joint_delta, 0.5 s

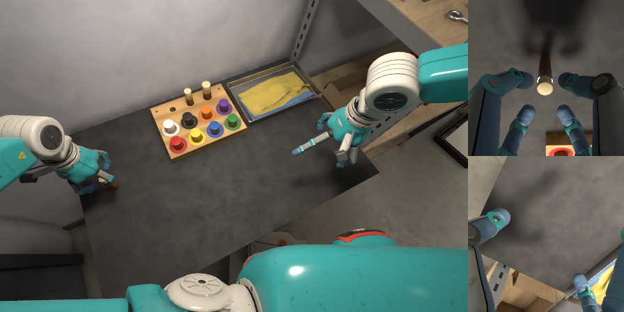R joints 137 26 -115 101 138 -54 55, 369 1 171, 1 0 -100, 95 30 1, 92, tips 0 -53 123, 96 0 108, 0 52 123, -96 0 109. L joints 21 123 -46 111 -64 58 73, 294 573 98, 1 -1 -100, 30 95 -1, 38, tips 0 26 123, 26 0 123, 0 -26 123, -26 0 123. Torso joints 398. Base. Camera 122 248 642, 41 -3 -91, 2 -100 4

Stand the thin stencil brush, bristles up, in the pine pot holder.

R500500500500500500500501t500500500i500500500m500500500r499500499 L497496498499495497502501t500500500i500500500m500500500r500500500 B500500500
